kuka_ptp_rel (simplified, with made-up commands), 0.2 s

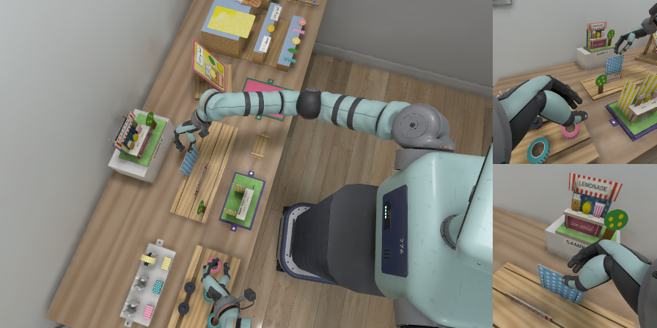R joints 51 33 -21 66 74 -70 58, 659 -190 941, 0 57 -82, 98 -15 -11, 15, tips 13 25 104, 18 54 105, 4 53 105. L joints 54 72 -65 114 74 -29 74, 478 144 963, -10 -64 -77, -99 15 0, 15, tips 13 -26 105, 18 -53 106, 3 -53 106. Torso joints 284. Base. Camera 415 85 1809, 4 -28 -96, -99 -15 0

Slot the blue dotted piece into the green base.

R: PTP_REL {A1 -0.12, A2 -0.42, A3 -0.23, A4 -0.23, A5 -0.53, A6 0.55, A7 -0.08}
R: GRIP(15.7)
L: GRIP(14.4)
